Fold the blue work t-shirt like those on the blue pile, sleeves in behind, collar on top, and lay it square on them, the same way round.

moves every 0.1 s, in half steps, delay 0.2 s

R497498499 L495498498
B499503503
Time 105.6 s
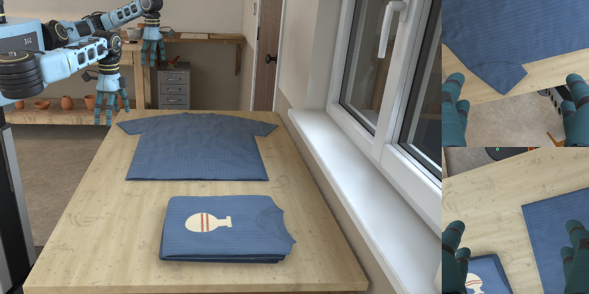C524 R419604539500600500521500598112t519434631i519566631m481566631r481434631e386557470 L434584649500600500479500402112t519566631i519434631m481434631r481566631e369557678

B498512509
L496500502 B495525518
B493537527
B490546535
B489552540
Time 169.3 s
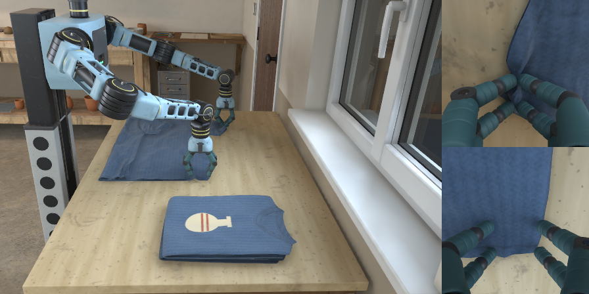C524 R488659554500600500600500504047t519468631i519532631m481531631r481468631e432581507 L510662679500600500400500496000t519510629i519494628m481492629r481509629e438584693

R498512501
hold
hold
hold
hold
Ri500501500
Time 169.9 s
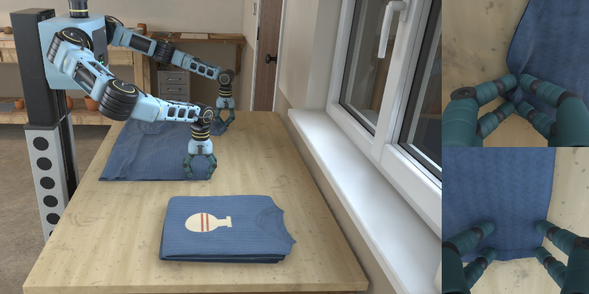C524 R488661554500600500600500504047t519468631i519532631m481531631r481468631e432582507 L510662679500600500400500496000t519510629i519494628m481492629r481509629e438584693

Rr500499500
R500504500t500499500
Rr500498501
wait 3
Rt500504500i500493499m500493499r500507499
R498502501t500514497i500478495m500478495r500522495
Rt500523493i500466487m500466487r500535487
R498502501t500521494i500471489m500472489r500530489
R498502501t500511497i500485494m500486494r500515494
Rt500497502i500505503m500501501r500499501
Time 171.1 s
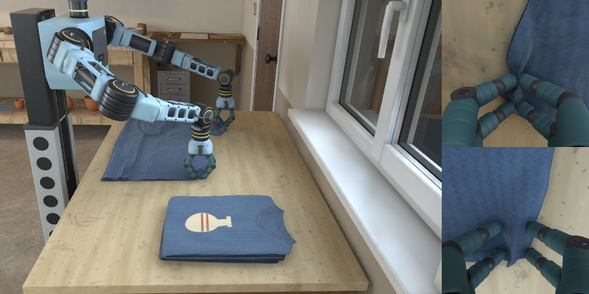C524 R488662554499600500600501504016t519481628i519513627m481513627r481486627e433582508 L510662679500600500400500496000t519510629i519494628m481492629r481509629e438584693

Rt500488504i500518507m500514505r500486505
Rt500486505i500522507m500519506r500482506
Rt500486504i500518505m500517505r500482505
Rt500489502i500512502m500514503r500486503
Rt500492501i500508501m500511502r500489501
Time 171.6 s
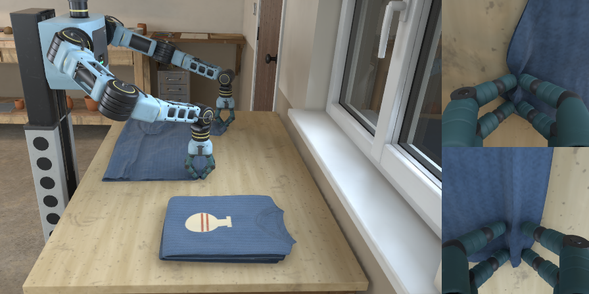C524 R488662554500600500600500504021t519479630i519517629m481517629r481482629e432582507 L510662679500600500400500496000t519510629i519494628m481492629r481509629e438584693

Ri500506501m500509501r500491501
Rt500505499i500494499m500495499r500506499
Rt500517495i500476493m500478493r500524493
Rt500527490i500462483m500464484r500538483
R500502500t500525489i500464481m500464481r500537480
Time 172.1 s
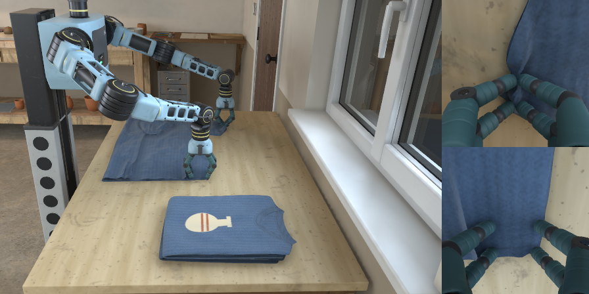C524 R488661554500600500600500504041t519471631i519528631m481527631r481471631e432582507 L510662679500600500400500496000t519510629i519494628m481492629r481509629e438584693

R500500500t500514495i500480490m500479490r500521490
R500500500t500506500i500492498m500488496r500513496
R498502501t500502502i500498501m500494499r500507499
R498504501t500500502i500500502m500496500r500504500
Ri500501502m500498501r500502501
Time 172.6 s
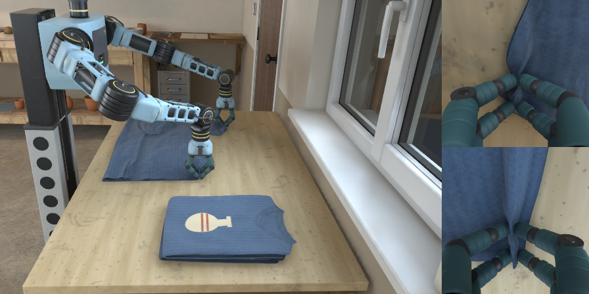C524 R488662554500600500600500504000t519489627i519505625m481509627r481491627e432582508 L510662679500600500400500496000t519510629i519494628m481492629r481509629e438584693

Rt500499501i500502502m500499501r500500501
Rt500498501i500503501m500501501r500499501
Ri500503501m500501501r500499501
Rt500497501i500504501m500502501r500498501
Rt500495502i500506502m500506502r500495502
Rt500493502i500509502m500510502r500491502
R498504501t500493502i500510502m500510502r500490502
Rt500493502i500509502m500510503r500490502
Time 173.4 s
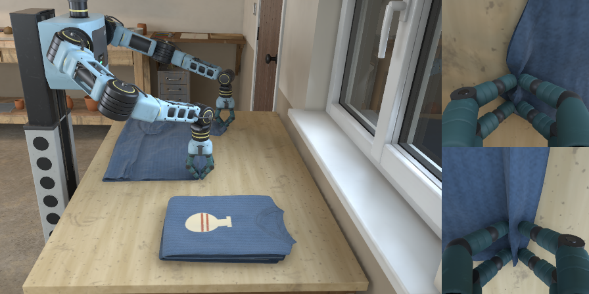C524 R488662554500600500600500504007t519487629i519511629m481510629r481490629e433582508 L510662679500600500400500496000t519510629i519494628m481492629r481509629e438584693

Rt500494502i500508502m500509503r500491502
R497506499t500501500i500497500m500499500r500503500
R497506499t500508497i500487496m500489496r500513496
Rt500514495i500478492m500480492r500522492
R499504498t500513495i500480491m500481492r500520491
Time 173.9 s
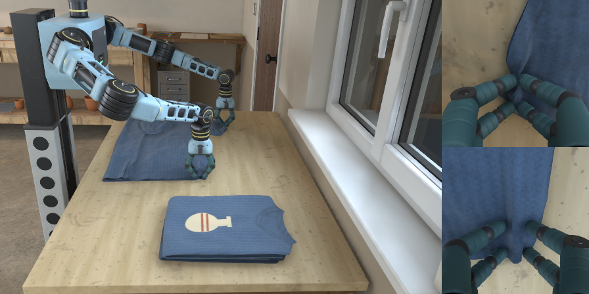C524 R488661555500600500600500504019t519482631i519517631m481516630r481483630e433582508 L510662679500600500400500496000t519510629i519494628m481492629r481509629e438584693

Rt500514494i500480489m500479489r500521488
R498502501t500511496i500485492m500482492r500518491
Rt500508497i500488494m500486494r500515493
R498504501t500506498i500490496m500489495r500512495
Rt500504499i500494498m500492497r500508497
Rt500502500i500497499m500496499r500505499
Rt500507497i500489495m500487495r500513494
Rt500514493i500479488m500477488r500523487
Rt500521488i500471479m500469479r500532478
Rt500522488i500469478m500468477r500533477
Rt500522487i500469477m500467476r500534476
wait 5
R498500501 L497494499
R497494499 L496484500499502498500
R496490500 L494472501
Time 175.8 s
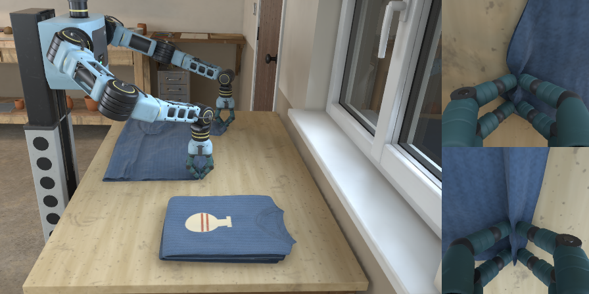C524 R488662554500600500600500504000t519490628i519507628m481508628r481492629e432582508 L510662679500600500400500496000t519510629i519494628m481492629r481509629e438584693

R496484500 L491464500500500496500
R493480499 L487458501500500496500
R493480499 L486456499500500496500
R491480500499500498500 L482452501500500496500
R491482500 L481450499
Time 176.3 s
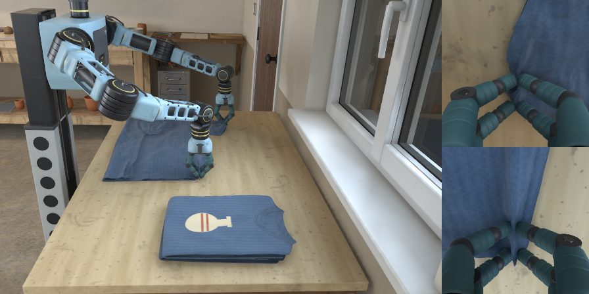C524 R487660554500600500600500504000t519490628i519507628m481508628r481492629e432581506 L509657679502600500400502496000t519510629i519494628m481492629r481509629e436583698

R490480499501500497500 L474446498
R488480500500500496500 L467442498499500498500
R487480501 L460440497
R484480500500500496500 L453440498501500497500
R484480500500500496500 L449442499501500497500
